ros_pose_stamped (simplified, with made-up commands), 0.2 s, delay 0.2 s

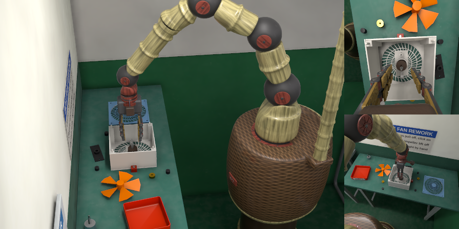R 510 -297 100, 0 1 -100, 96 -27 0, 51. Base. Camera 962 1227 1344, -31 -75 -59, -92 38 0
pose: {position: {x: 0.5099, y: -0.2965, z: 0.1002}, orientation: {x: -0.797, y: -0.604, z: -0.001, w: 0.004}}
gripper: {position: 0.0512}
base: {forward: 0.0000, left: 0.0000, turn_left: 0.000}

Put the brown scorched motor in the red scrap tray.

pose: {position: {x: 0.5106, y: -0.2959, z: 0.0897}, orientation: {x: -0.797, y: -0.604, z: -0.001, w: 0.005}}
base: {forward: -0.0001, left: 0.0000, turn_left: 0.000}
